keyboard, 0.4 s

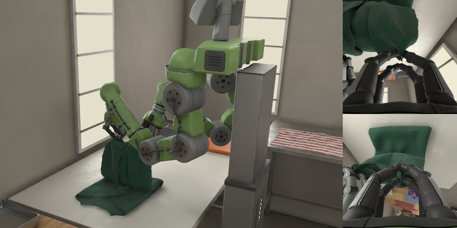R -98 561 1457, -37 92 -15, 83 26 -49, 0, tips 18 -2 147, 18 7 148, -18 12 145, -18 -5 145. L -220 548 1510, 6 89 45, -92 -13 37, 1, tips 18 8 146, 18 -8 144, -18 -5 147, -18 4 147. Base. Camera 779, 1 28 96, 100 -3 0

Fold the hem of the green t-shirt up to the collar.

R> s1 L> a1 f1 x1
